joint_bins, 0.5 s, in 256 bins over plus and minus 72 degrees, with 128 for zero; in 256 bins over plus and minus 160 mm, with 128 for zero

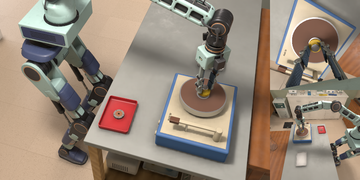R joints 23 61 23 48 -21 74 -137, 683 -163 943, 1 -1 -100, 75 67 0, 37. Torso joints 365. Base. Camera 667 -1010 1822, -19 64 -75, 95 30 1

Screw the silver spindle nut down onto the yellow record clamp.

128 128 128 128 128 128 126 37 128 128 128 128
